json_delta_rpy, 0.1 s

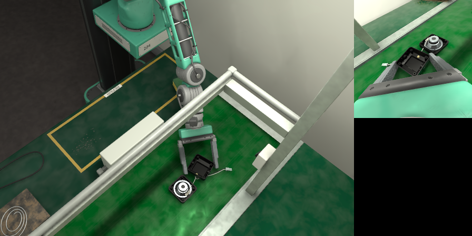R 685 -247 774, 70 -43 -57, -53 -85 0, 101. Camera 884 -638 1767, -34 40 -85, 70 71 6

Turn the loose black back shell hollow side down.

{"arm": {"grip": 0.89}}
